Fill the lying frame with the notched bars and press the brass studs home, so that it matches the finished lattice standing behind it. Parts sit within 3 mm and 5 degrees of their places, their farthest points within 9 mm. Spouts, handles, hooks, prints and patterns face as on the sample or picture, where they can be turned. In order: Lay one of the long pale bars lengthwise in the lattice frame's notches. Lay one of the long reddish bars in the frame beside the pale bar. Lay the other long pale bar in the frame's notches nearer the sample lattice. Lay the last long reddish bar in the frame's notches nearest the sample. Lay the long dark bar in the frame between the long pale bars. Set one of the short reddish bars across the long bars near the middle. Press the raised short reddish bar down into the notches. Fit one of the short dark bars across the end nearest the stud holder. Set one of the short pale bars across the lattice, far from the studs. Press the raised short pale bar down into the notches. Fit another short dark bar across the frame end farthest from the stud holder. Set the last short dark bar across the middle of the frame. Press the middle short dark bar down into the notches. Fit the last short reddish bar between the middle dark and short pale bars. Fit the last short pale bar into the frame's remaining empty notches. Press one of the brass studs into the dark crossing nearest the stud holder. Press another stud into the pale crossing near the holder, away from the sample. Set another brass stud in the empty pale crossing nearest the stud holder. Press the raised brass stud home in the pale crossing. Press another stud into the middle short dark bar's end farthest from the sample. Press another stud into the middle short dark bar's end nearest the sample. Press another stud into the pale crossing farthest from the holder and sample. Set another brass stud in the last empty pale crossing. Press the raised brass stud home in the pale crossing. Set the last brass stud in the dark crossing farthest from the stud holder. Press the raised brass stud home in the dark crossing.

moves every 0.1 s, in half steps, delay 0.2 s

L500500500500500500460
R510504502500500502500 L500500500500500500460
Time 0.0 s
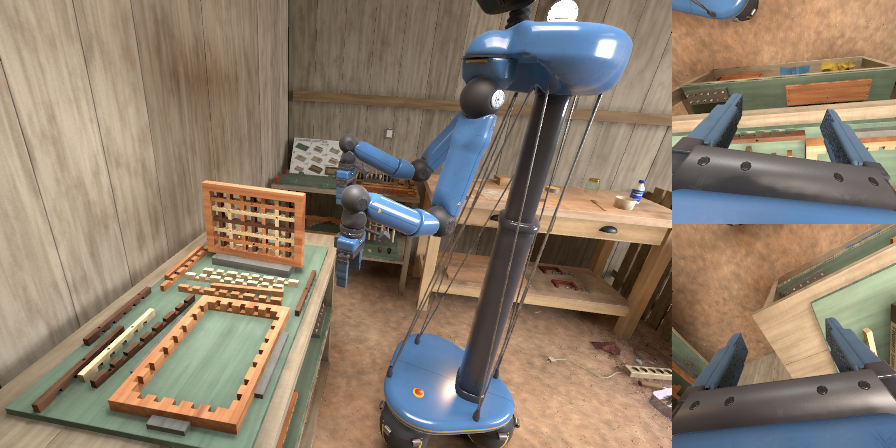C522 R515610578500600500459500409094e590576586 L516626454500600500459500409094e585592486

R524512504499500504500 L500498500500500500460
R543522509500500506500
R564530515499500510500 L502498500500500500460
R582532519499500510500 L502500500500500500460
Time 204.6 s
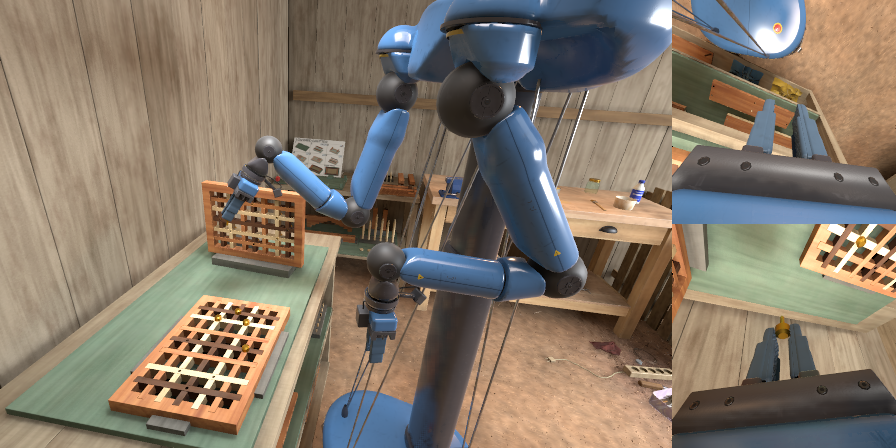C522 R424595473448585488534507406016e519590492 L528636391500600500511500401024e608576386

R486556412500500492500
R486558412499500490500
R486560412499500490500
R485560414499500493500
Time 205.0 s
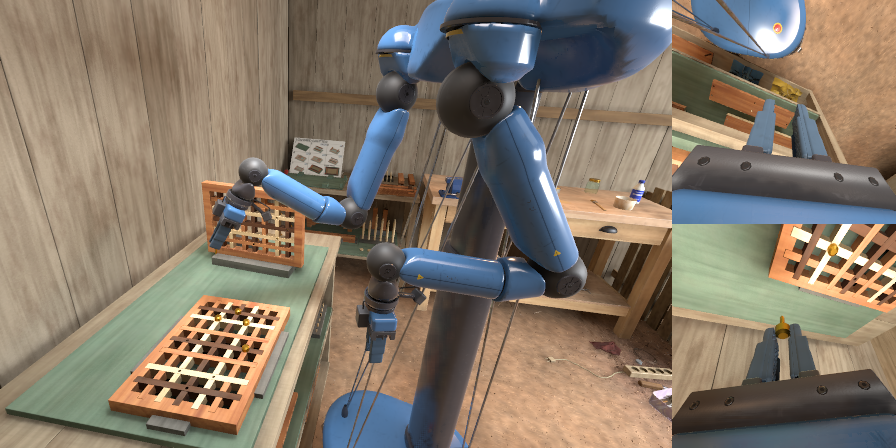C522 R421608453454588488535506406016e516589486 L528636391500600500511500401024e608576386

R485562417499500493500
R486564418500498492500
R486564418500498492500
R487562422499500493500
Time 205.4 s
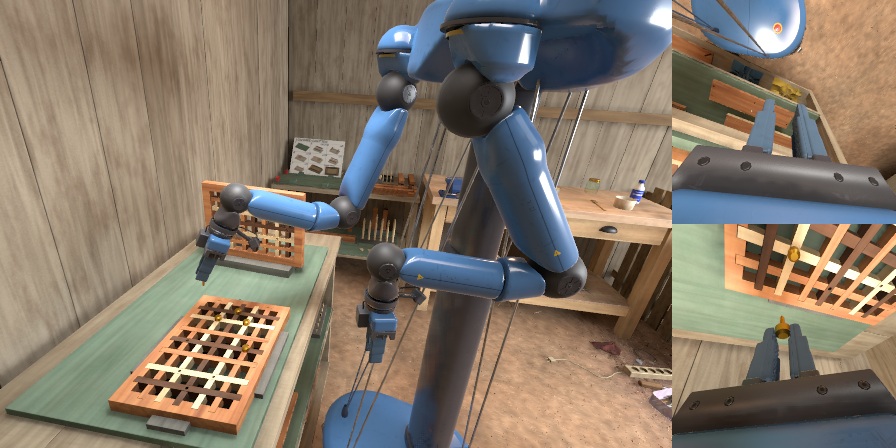C522 R418622434460591488535503406016e510586479 L528636391500600500511500401024e608576386

R487558428499500493500
R490544445499500493500
R493528465
R496512484
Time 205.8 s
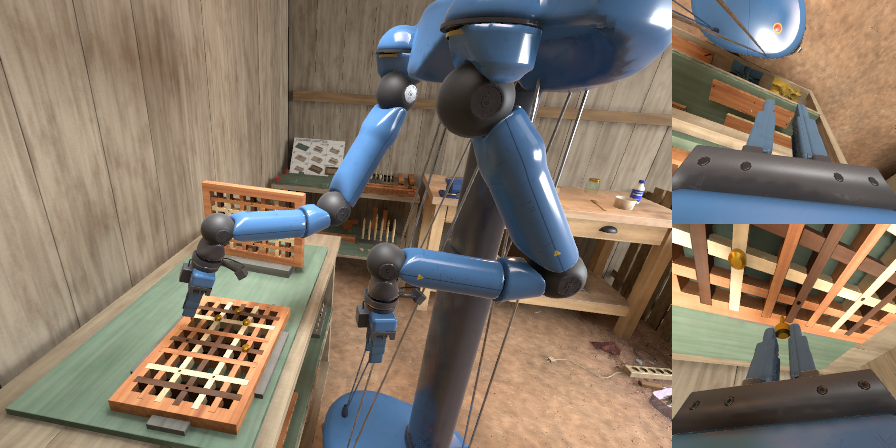C522 R415637417466593488536501407016e501579469 L528636391500600500511500401024e608576386

hold
hold
hold
R500500500
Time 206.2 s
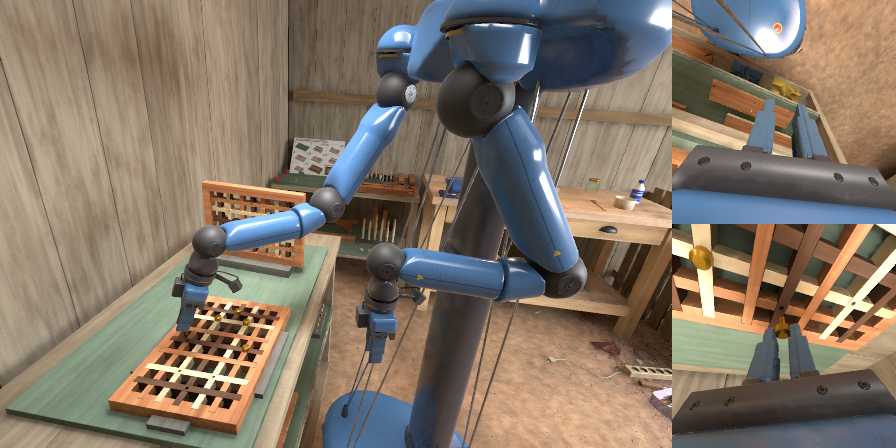C522 R414641412467594488536500407016e498576465 L528636391500600500511500401024e608576386

hold
R499506499
R501516499
R501524499
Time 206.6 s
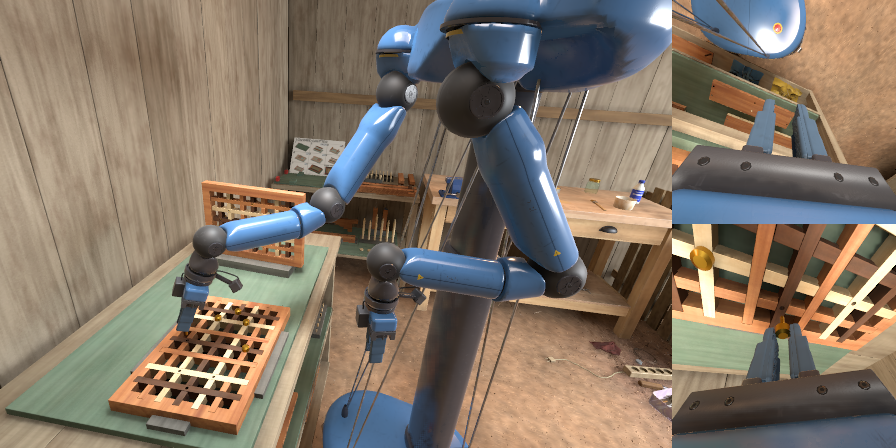C522 R414641412467594488536500407016e498576465 L528636391500600500511500401024e608576386

R500526500
R500518500
hold
hold
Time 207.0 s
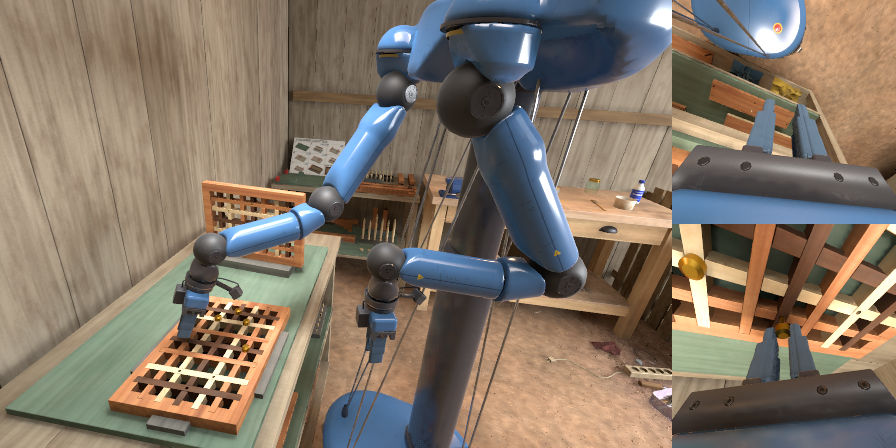C522 R414646412468594488536500407016e497575464 L528636391500600500511500401024e608576386

hold
R500508500
R500520500
R500524500
R500524500
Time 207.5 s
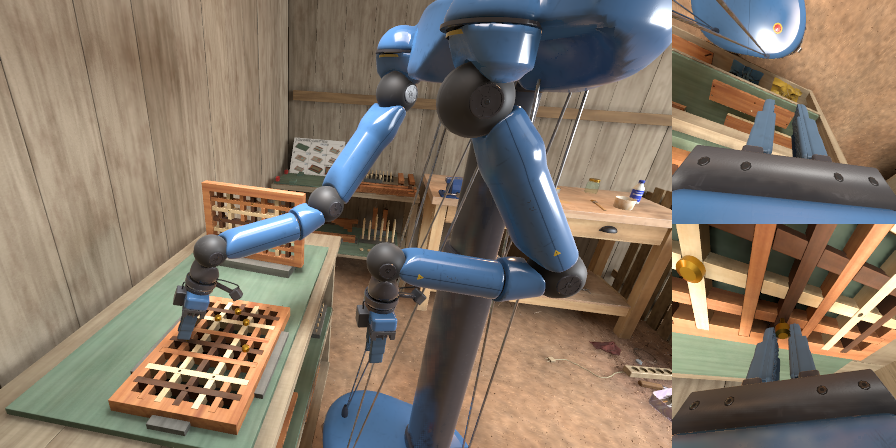C522 R414647412467594488536500407016e497575464 L528636391500600500511500401024e608576386

R501526501
R501534501
R501534501
hold
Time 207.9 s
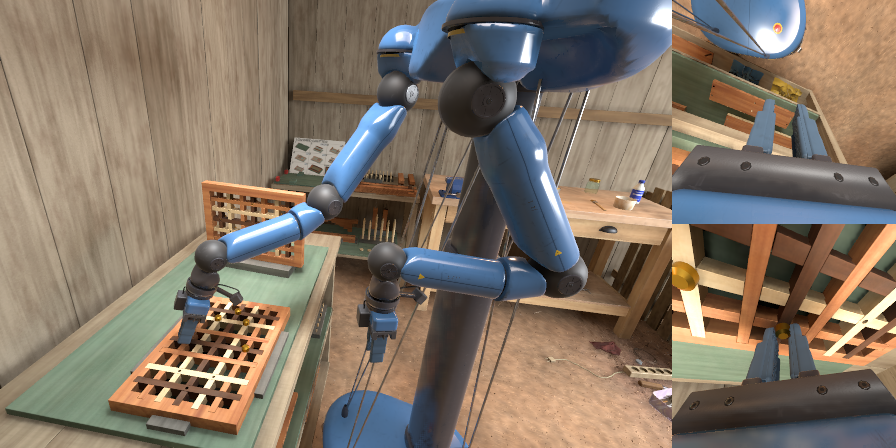C522 R414650412466593488536500407017e496574463 L528636391499600500511500401024e608576386

hold
R501526501501500496510
R501518501500500497508
R501512501
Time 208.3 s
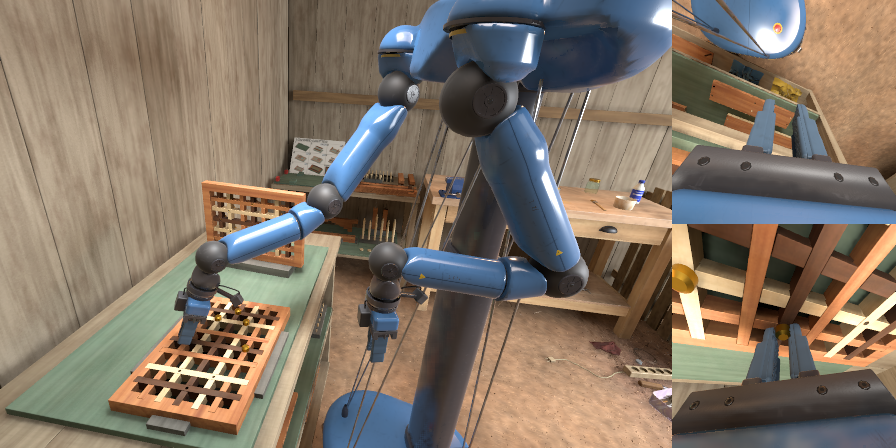C522 R414650412466593488536500407017e495573463 L529636391499600500511500401024e608576386

R501506501
hold
R501502501
R501488501
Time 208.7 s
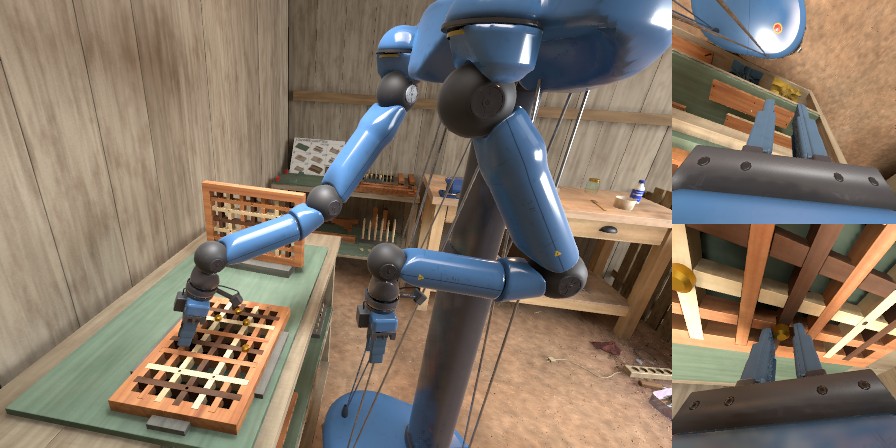C522 R414650411467594488536500407024e496574463 L528636390500600500511500401024e608576386

R500468506
R493450516500502497500
R486440531501506496500
R474440554501508496500
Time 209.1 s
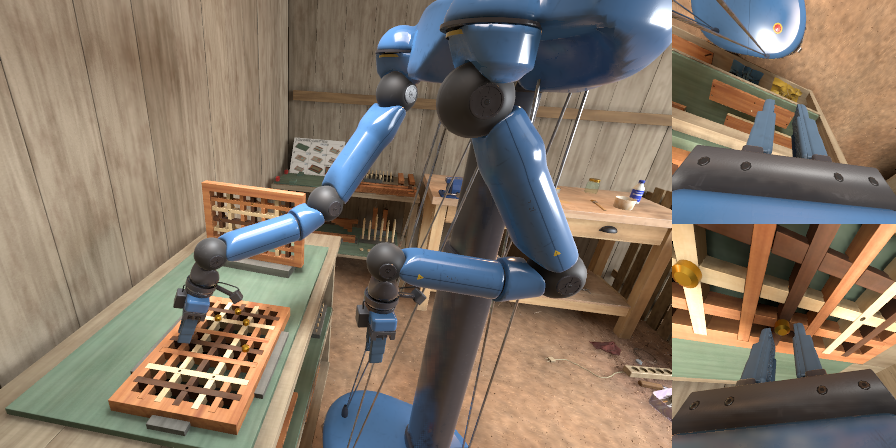C522 R414647412467594488536500407025e497575464 L528636391500600500511500401024e608576386

R465446575500508494500
R460452585499508496500
R459456589500506497500
R462462592501506496500
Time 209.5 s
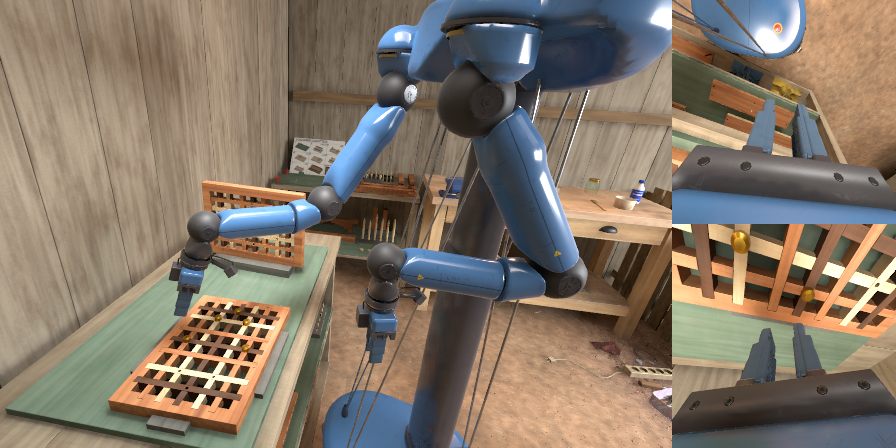C522 R409634423470595490531499405025e495576469 L528636391500600500511500401024e608576386

R463462590501506496500
R465466592
R463468593501506499500
R465468595500506497500
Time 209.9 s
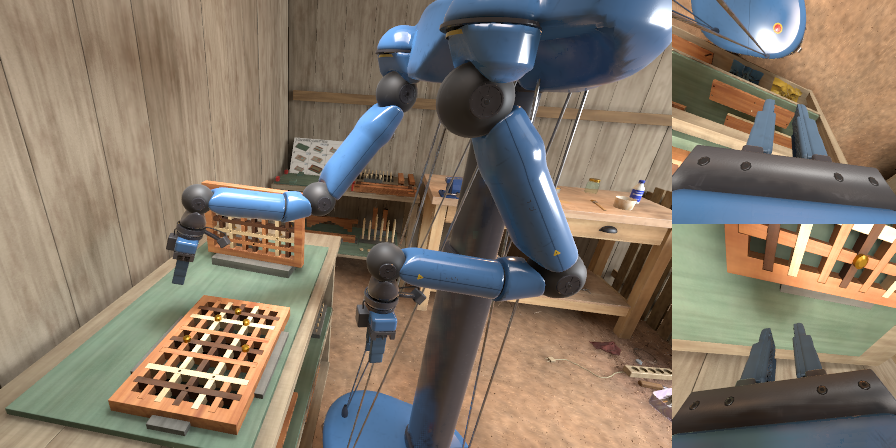C522 R400625443472596491526498404025e491575477 L528636391500600500511500401024e608576387

R466468596500506497500
R466472596501506496500
R465472595501506496500
R466470596501506499500
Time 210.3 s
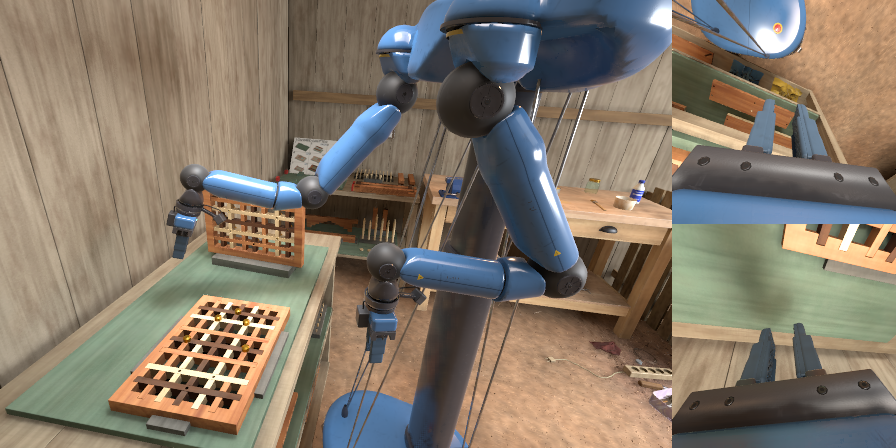C522 R392618464474596492522498403025e485573485 L528636391500600500511500401024e608576386

R466468596501506499500
R466468596500506497500
R467468595500506497500
R467470595500506500500
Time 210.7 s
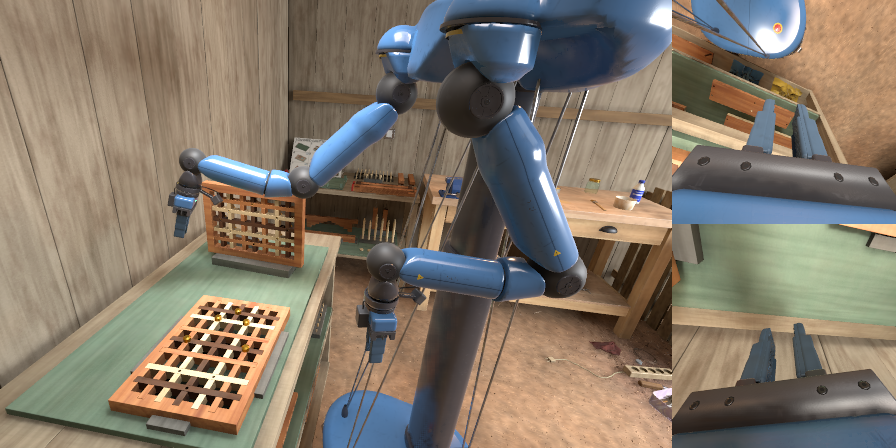C522 R385612485475597493518498402025e478567493 L528636391500600500511500401024e608576386

R467470595500506500500
R470472598500506500500
R472476599500508500500
R477486602500508500500
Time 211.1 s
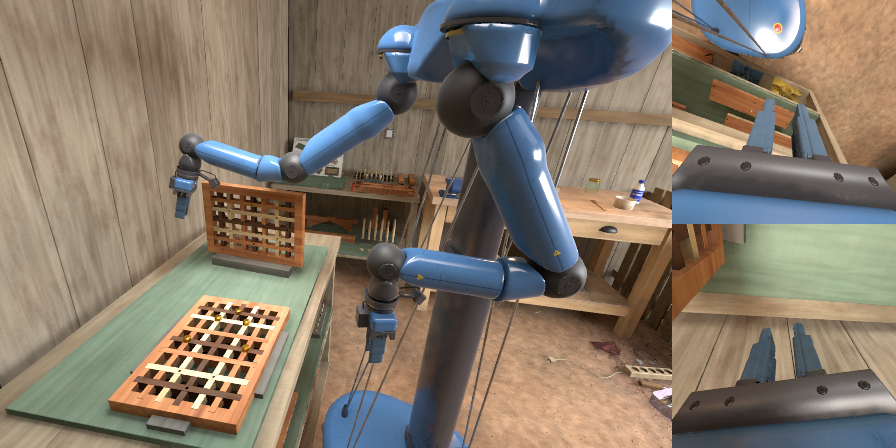C522 R377605506476597494514497401025e470558503 L528636391500600500511500401024e608576386

R484492603500506503500
R496504603500506506500
R507516603500506506500
R520530596500504506500
